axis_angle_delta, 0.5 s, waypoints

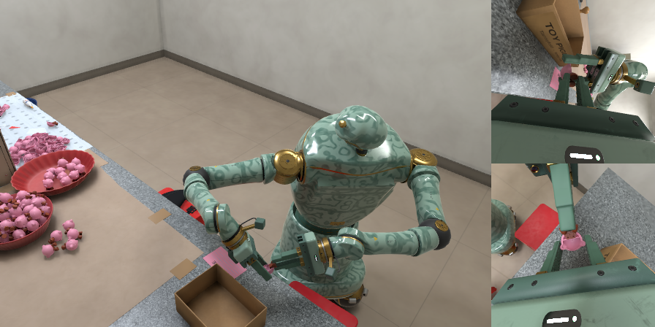R 560 -346 88, 26 63 -73, 94 2 34, 43. L 553 -314 113, 3 -95 -30, -30 -30 91, 14. Camera 1239 -470 945, -81 7 -58, 6 100 3

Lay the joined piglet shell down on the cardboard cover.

right position: 0.0 0.0 0.0; rotation: -0.01 -0.75 0.67 0.1; gripper: 3.3
left position: 0.2 0.3 -0.6; rotation: -0.73 0.32 -0.60 0.6; gripper: 0.0
